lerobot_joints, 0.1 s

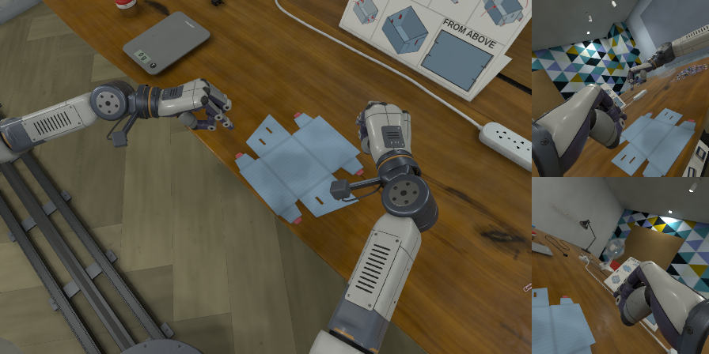R joints 59 8 -33 46 96 -38 -56, 794 -5 163, 37 59 -72, 55 49 68, 0, tips 21 44 80, 18 46 124, 6 44 74, -10 40 66, -22 39 60. L joints 32 54 -35 102 100 -23 -32, 614 184 162, 43 -55 -72, -60 43 -68, 0, tips 21 -44 81, 17 -48 125, 6 -43 74, -10 -40 66, -22 -39 60. Torso joints 616. Camera 394 -230 758, 28 40 -87, 72 -69 -9
{"right_j1.pos": 58.9, "right_j2.pos": 8.1, "right_j3.pos": -32.9, "right_j4.pos": 45.8, "right_j5.pos": 95.9, "right_j6.pos": -38.1, "right_j7.pos": -56.2, "right_grip.pos": 0, "right_thumb_x.pos": 21.3, "right_thumb_y.pos": 43.9, "right_thumb_z.pos": 80.5, "right_index_x.pos": 17.7, "right_index_y.pos": 46.4, "right_index_z.pos": 124.1, "right_middle_x.pos": 6.0, "right_middle_y.pos": 43.6, "right_middle_z.pos": 74.4, "right_ring_x.pos": -9.7, "right_ring_y.pos": 39.7, "right_ring_z.pos": 66.4, "right_little_x.pos": -22.4, "right_little_y.pos": 38.5, "right_little_z.pos": 59.5, "left_j1.pos": 31.9, "left_j2.pos": 53.6, "left_j3.pos": -35.3, "left_j4.pos": 101.7, "left_j5.pos": 100.5, "left_j6.pos": -22.8, "left_j7.pos": -31.6, "left_grip.pos": 0, "left_thumb_x.pos": 21.1, "left_thumb_y.pos": -44.3, "left_thumb_z.pos": 80.6, "left_index_x.pos": 17.4, "left_index_y.pos": -47.7, "left_index_z.pos": 124.5, "left_middle_x.pos": 6.0, "left_middle_y.pos": -43.4, "left_middle_z.pos": 74.4, "left_ring_x.pos": -9.9, "left_ring_y.pos": -40.0, "left_ring_z.pos": 66.3, "left_little_x.pos": -22.5, "left_little_y.pos": -38.6, "left_little_z.pos": 59.5, "t1.pos": 615.6}

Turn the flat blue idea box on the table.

{"right_j1.pos": 58.9, "right_j2.pos": 8.1, "right_j3.pos": -32.8, "right_j4.pos": 45.6, "right_j5.pos": 95.9, "right_j6.pos": -38.1, "right_j7.pos": -56.5, "right_grip.pos": 0, "right_thumb_x.pos": 21.3, "right_thumb_y.pos": 44.1, "right_thumb_z.pos": 80.5, "right_index_x.pos": 17.5, "right_index_y.pos": 47.6, "right_index_z.pos": 124.9, "right_middle_x.pos": 5.9, "right_middle_y.pos": 43.4, "right_middle_z.pos": 74.7, "right_ring_x.pos": -9.7, "right_ring_y.pos": 39.7, "right_ring_z.pos": 66.3, "right_little_x.pos": -22.4, "right_little_y.pos": 38.6, "right_little_z.pos": 60.2, "left_j1.pos": 31.8, "left_j2.pos": 53.5, "left_j3.pos": -35.2, "left_j4.pos": 101.6, "left_j5.pos": 100.5, "left_j6.pos": -22.8, "left_j7.pos": -31.9, "left_grip.pos": 0, "left_thumb_x.pos": 21.1, "left_thumb_y.pos": -44.3, "left_thumb_z.pos": 80.5, "left_index_x.pos": 17.5, "left_index_y.pos": -48.3, "left_index_z.pos": 124.4, "left_middle_x.pos": 5.9, "left_middle_y.pos": -43.4, "left_middle_z.pos": 74.3, "left_ring_x.pos": -9.9, "left_ring_y.pos": -39.9, "left_ring_z.pos": 66.6, "left_little_x.pos": -22.4, "left_little_y.pos": -38.6, "left_little_z.pos": 60.2, "t1.pos": 615.6}
